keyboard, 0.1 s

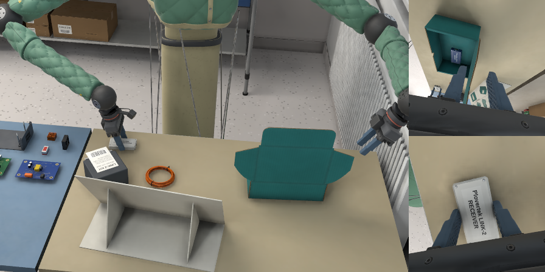R -255 1279 1522, 26 97 -1, -3 0 -100, 51. L 538 1039 1252, -50 87 4, -2 3 -100, 34. Base. Camera 2147, 3 63 78, 100 -4 0

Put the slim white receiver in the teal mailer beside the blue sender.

R> r19 w5 x10 L> s1
